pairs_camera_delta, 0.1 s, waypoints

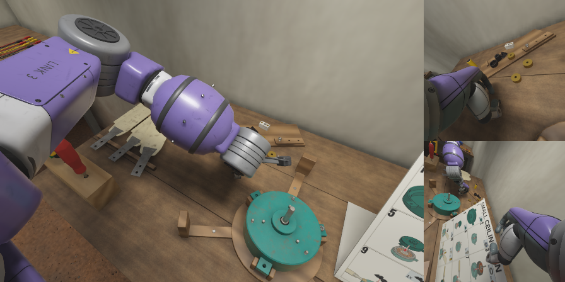R 478 75 161, 0 68 73, -34 -69 64, 16, tips 17 25 106, 17 69 108, 6 44 74, -10 40 66. L 64 76 572, 0 68 73, 8 73 -68, 6, tips 18 -32 106, 18 -62 107, 6 -43 74, -10 -40 66. Base. Head 32 47. Camera 491, 0 -68 -73

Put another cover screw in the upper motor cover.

R: position x=+0 y=+0 z=+0 rotation rx=+0.5 ry=+0.0 rz=+0.1 grip=+1 thumb thumb_x=+1 thumb_y=-1 thumb_z=+1 index index_x=+0 index_y=+1 index_z=+1 middle middle_x=+0 middle_y=+0 middle_z=-1 ring ring_x=+0 ring_y=+0 ring_z=+0 | L: position x=-1 y=+16 z=+17 rotation rx=+0.0 ry=+0.2 rz=-0.1 thumb thumb_x=+0 thumb_y=+1 thumb_z=+0 index index_x=+0 index_y=+1 index_z=+0 middle middle_x=+0 middle_y=+0 middle_z=+0 ring ring_x=+0 ring_y=+0 ring_z=+0 | base forward=+0 left=+0 turn_left=+0.0 | head pan=-0.2 tilt=+0.0
